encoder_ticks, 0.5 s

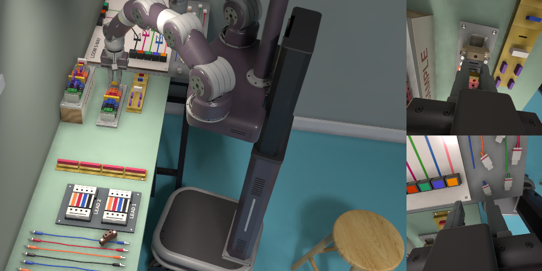R joints 31 48 7 123 10 2 36, 329 -351 122, 0 0 -100, -98 -22 0, 37. L joints -34 63 24 54 0 39 -44, 478 -92 82, 0 0 -100, -98 -21 0, 19. Torso joints 804. Base. Camera -127 1296 1378, 12 -69 -72, -95 -28 11
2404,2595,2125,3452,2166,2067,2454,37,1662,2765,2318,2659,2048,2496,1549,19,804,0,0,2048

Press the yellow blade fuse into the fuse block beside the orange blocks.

2404,2595,2125,3452,2166,2067,2454,37,1663,2777,2318,2652,2048,2490,1549,10,804,0,0,2048
